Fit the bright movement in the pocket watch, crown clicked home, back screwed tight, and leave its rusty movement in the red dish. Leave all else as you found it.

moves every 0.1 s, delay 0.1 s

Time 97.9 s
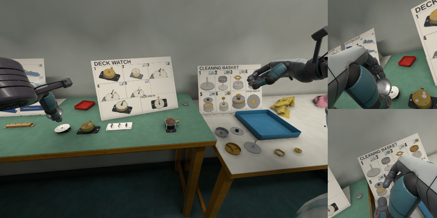C532 R582548376429565529538501593013t524534633i526582635m508554593e647610284 L402566350486593533565534432045t522476653i529411654m506411654e361517218

R459505509499493497500e490497526
R457505508499493497500e489495527
R455505506499493496500e489494528
R455504505500492496500e488493528
R454504504500492496500e488491528
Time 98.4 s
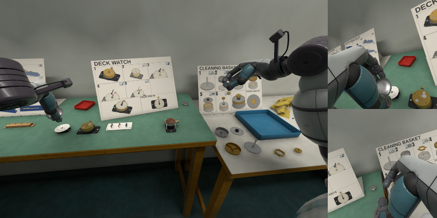C532 R558551379431570518525500597013t524534633i526582635m508554593e641607299 L402566350486593533565534432045t522476653i529411654m506411654e361517218

R454505502500493495500e488489528
R455505500500493494500e488487528
R457506498500493494500e488487526
R459506497500493493500e489485526
R461507496501494493500e490484524
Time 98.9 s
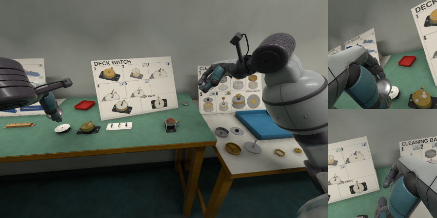C532 R535554379438578509512498599013t524534633i526582635m508554593e635599313 L402566350486593533565534432045t522476653i529411654m506411654e361517218

R463508496501494492500e491483523
R465509495501494492500e491482521
R469509495501495492500e492481520
R473511494502496492500e494480517
R476512494502496491500e495480516
